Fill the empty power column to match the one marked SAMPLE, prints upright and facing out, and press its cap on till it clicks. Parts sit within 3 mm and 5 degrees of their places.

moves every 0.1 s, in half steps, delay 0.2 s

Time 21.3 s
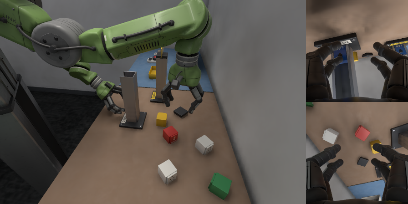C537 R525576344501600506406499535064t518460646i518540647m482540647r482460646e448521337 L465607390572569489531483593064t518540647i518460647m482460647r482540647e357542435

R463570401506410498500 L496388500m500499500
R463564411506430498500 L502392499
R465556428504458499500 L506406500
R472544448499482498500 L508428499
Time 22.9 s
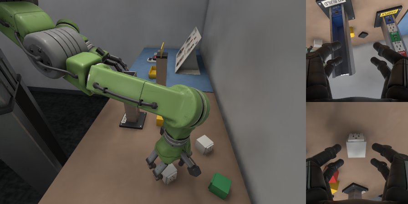C537 R512606309493599510415499448059t518462646i518537646m482537646r482463646e447525331 L464571390572569489531483593064t518540647i518460647m482460647r482540647e355540437

R498520501m500502500
R498510501i500503500
Rt500499500
hold
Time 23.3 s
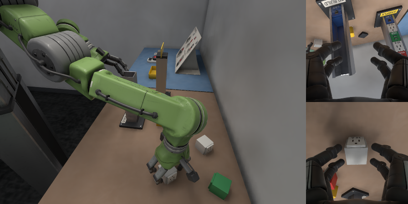C537 R512611309493599510415499448059t518462647i518538647m482538647r482462647e448527330 L465571390572569489531483593064t518540647i518460647m482460647r482540647e355540437

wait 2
R500500500t500503500i500497500m500497500r500503500
R500502500t500509500i500492500m500492500r500508500
R498502501t500512500i500488500m500488500r500512500
R498502501t500504499i500495499m500495499r500506499
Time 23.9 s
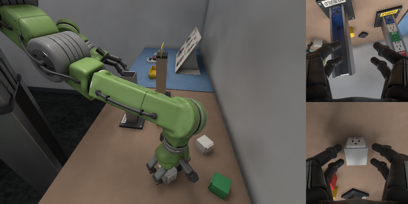C537 R512612309493599510415500448058t518463647i518537647m482537646r482463647e448527330 L464571390572569489531483593064t518540647i518460647m482460647r482540647e355540437

R498502501t500515496i500479495m500479495r500522494
Rt500526490i500463485m500464486r500537485
Rt500533485i500454476m500455477r500546476
R498500501t500531486i500457478m500458479r500543478
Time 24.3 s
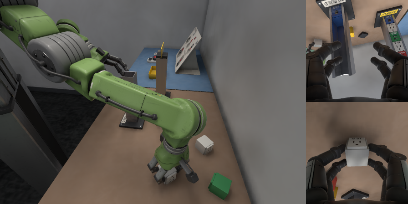C537 R512612309493599510415500448039t518473646i518528646m482527646r482472646e448527330 L464571390572569489531483593064t518540647i518460647m482460647r482540647e355540437

Rt500528488i500460481m500460482r500540481
Rt500526490i500462483m500462484r500537483
R498496501t500525491i500463485m500464485r500536485 L500500500
R498484501t500524491i500464485m500465485r500535485 L508498499
R500464500i500465485 L518498498
R505438502i500465486m500466486r500534486 L526498497
R512414508 L530500495
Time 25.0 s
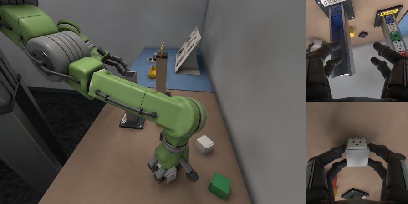C537 R512610309493599510415500448038t518473646i518528646m482527646r482473646e448527331 L466571390572569489531483593064t518540647i518460647m482460647r482540647e355540436

R523406534 L526498497
R533408560500504500500 L518498498
R536418585500518500500e511472513 L508498499e509504495
R534426598498536501500 L503500501
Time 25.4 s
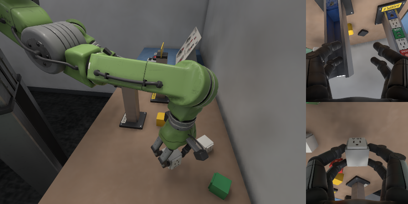C537 R516593313494599510414500448038t518473646i518528646m482528646r482473646e447522332 L472571388572569489531483593064t518540647i518460647m482460647r482540647e360542432

R527434607496554501500t500523492
R523436613496570501500
R517440615496578501500
R511442615496580501500
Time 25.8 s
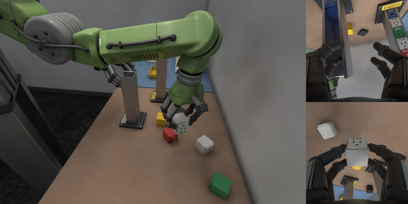C537 R523577335497600508403499477038t518473646i518528646m482527646r482473646e448518335 L473571388572569489531483593064t518540647i518460647m482460647r482540647e362543431

R502442616497580499500
R492442618497580499500
R478442615499580498500i500466487m500467487r500533487
R464442609501580497500
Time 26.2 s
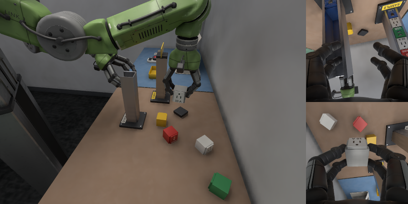C537 R525565359501600505407500535038t518473646i518528646m482527646r482473646e450518340 L473571388572569489531483593064t518540647i518460647m482460647r482540647e362543431

R444444597501578497500
R423448580501578497500
R398456548502578495500
R383466518504576494500t500522492
